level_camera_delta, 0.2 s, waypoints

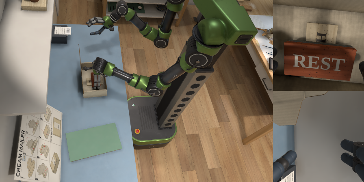R -118 1043 1085, -87 21 -45, -19 -98 -9, 69, tips 0 -44 146, 12 43 147, -12 43 147. L -65 1264 862, -6 100 -4, -20 3 98, 126, tips 0 74 145, 12 -72 147, -12 -72 147. Base. Camera 1313, 14 84 53, 99 -17 0

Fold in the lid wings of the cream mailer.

R500500500500500500499t500500500i500500500m500500500 L505438477500500500500t500500500i500500500m500500500 B500500500
